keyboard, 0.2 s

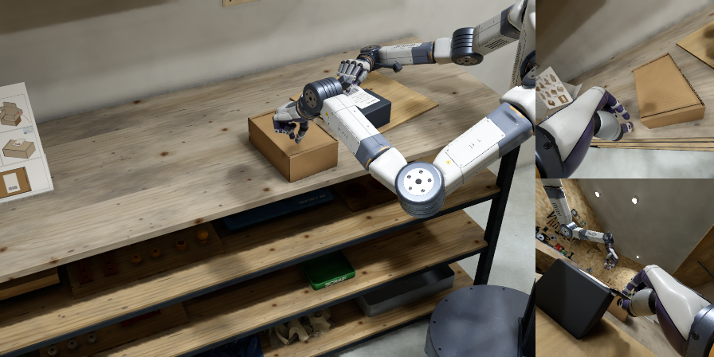R 218 1038 1791, -42 50 -76, -24 -87 -44, 0, tips 15 41 124, 16 59 125, 6 44 74, -10 40 66, -21 39 60. L 38 954 1420, 0 99 11, 70 8 -71, 0, tips 15 -37 124, 16 -57 125, 6 -43 74, -10 -40 66, -21 -39 60. Base. Camera 1121, -2 61 79, 100 3 0

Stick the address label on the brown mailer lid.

R> thumb 1 10 -3 index 2 -11 -3 middle 0 0 -3 ring 0 0 -3 little 0 0 -3
